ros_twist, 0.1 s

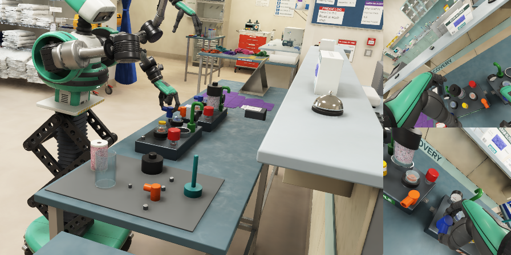R 406 90 107, 0 0 -100, 99 -13 0, 38, tips 17 21 124, 24 74 126, 6 75 125, -10 43 56, -22 42 51. L 426 253 447, 0 0 -100, -100 0 0, 96, tips 15 12 123, 21 -106 124, 4 -106 125, -13 -107 122, -28 -104 102. Base. Camera 818 -1459 575, -18 93 -33, 97 21 8

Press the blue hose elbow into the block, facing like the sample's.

right_twist: {linear: {x: 0.000, y: -0.003, z: -0.003}, angular: {x: 0.01, y: -0.06, z: 0.04}}
right_gripper: {position: 0.024}
right_thumb: {thumb_x: 0.000, thumb_y: 0.000, thumb_z: 0.000}
right_index: {index_x: 0.000, index_y: 0.000, index_z: 0.000}
right_middle: {middle_x: 0.000, middle_y: 0.000, middle_z: 0.000}
right_ring: {ring_x: 0.000, ring_y: 0.000, ring_z: 0.000}
right_little: {little_x: 0.000, little_y: 0.000, little_z: 0.000}
left_twist: {linear: {x: 0.000, y: 0.000, z: 0.000}, angular: {x: 0.00, y: 0.00, z: 0.00}}
left_gripper: {position: 0.096}
left_thumb: {thumb_x: 0.000, thumb_y: 0.000, thumb_z: 0.000}
left_index: {index_x: 0.000, index_y: 0.000, index_z: 0.000}
left_middle: {middle_x: 0.000, middle_y: 0.000, middle_z: 0.000}
left_ring: {ring_x: 0.000, ring_y: 0.000, ring_z: 0.000}
left_little: {little_x: 0.000, little_y: 0.000, little_z: 0.000}
cmd_vel: {linear: {x: 0.000, y: 0.000}, angular: {z: 0.00}}
